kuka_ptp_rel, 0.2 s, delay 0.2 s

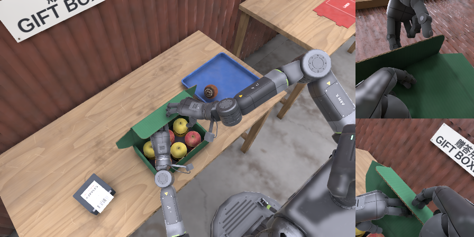R joints 121 7 -105 94 54 -54 83, 543 135 1071, 35 17 -92, 83 40 39, 72, tips 15 4 124, 24 90 125, 6 93 125, -10 40 66, -21 39 59. L joints 29 39 -25 99 -34 7 80, 604 170 975, 78 -51 -37, -31 21 -93, 90, tips 15 5 124, 24 -100 125, 6 -100 126, -10 -40 67, -21 -39 60. Torso joints 247. Camera 177 418 1855, 41 -31 -86, -64 -77 -2

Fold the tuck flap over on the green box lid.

R: PTP_REL {A1 0.72, A2 0.95, A3 1.76, A4 -3.17, A5 2.55, A6 0.29, A7 -2.84}
R: GRIP(69.7)
R: SET_middle({middle_x 0.4, middle_y -1.6, middle_z -0.4})
L: PTP_REL {A1 -4.05, A2 0.51, A3 2.59, A4 3.27, A5 1.05, A6 -1.01, A7 0.15}
L: GRIP(90.6)
L: SET_middle({middle_x -0.4, middle_y 0.9, middle_z -0.2})
